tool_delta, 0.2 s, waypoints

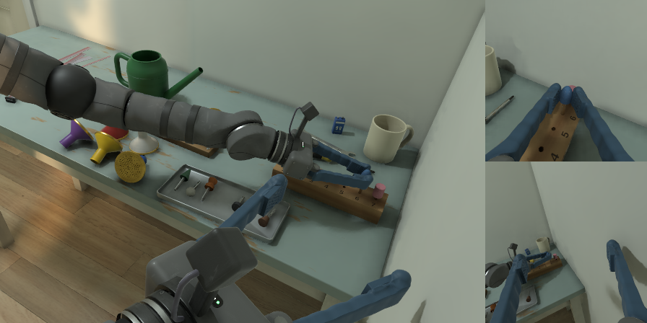R 98 263 226, 75 11 66, 66 4 -75, 124. L 274 475 565, 96 25 -11, -12 3 -99, 18. Camera 1359, 5 63 78, 100 -7 0

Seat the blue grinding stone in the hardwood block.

R500500500 L491499502500500500492
